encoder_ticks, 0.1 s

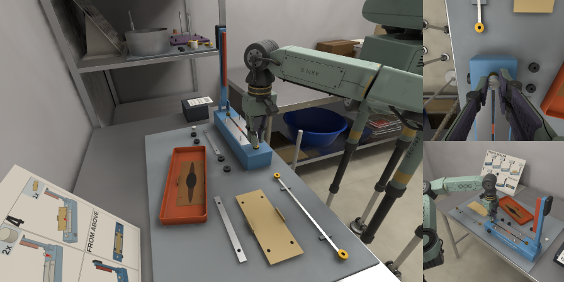R joints -78 108 73 115 66 97 -147, 618 116 915, 0 0 -100, 96 27 0, 16. Torso joints 562. Base. Camera 749 674 1281, 2 -84 -55, -100 2 -6
1160,3275,2875,3355,2804,3156,379,16,562,0,0,2048

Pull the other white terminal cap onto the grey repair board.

1160,3279,2869,3351,2799,3160,380,0,562,0,0,2048
